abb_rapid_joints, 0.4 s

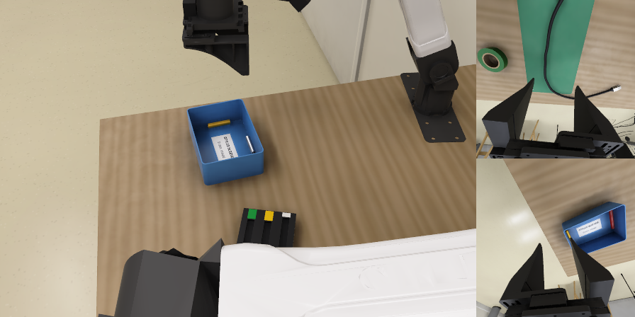R joints 1 24 76 79 89 1, 399 -293 117, 1 2 -100, 0 100 2, 52. L joints 1 24 78 77 90 4, 398 292 109, 2 0 -100, -6 100 0, 75. Camera 392 412 599, 3 -70 -71, -100 0 -4
T_ROB_R: MoveAbsJ [0.6,24.2,75.9,79.2,88.9,0.6], vmax, fine, tool0;
T_ROB_R: g_MoveTo 52.0;
T_ROB_L: MoveAbsJ [0.8,23.6,78.5,76.8,90.0,4.2], vmax, fine, tool0;
T_ROB_L: g_MoveTo 75.0;

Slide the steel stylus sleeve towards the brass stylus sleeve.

T_ROB_R: MoveAbsJ [10.0,33.2,68.4,80.4,89.8,1.5], vmax, fine, tool0;
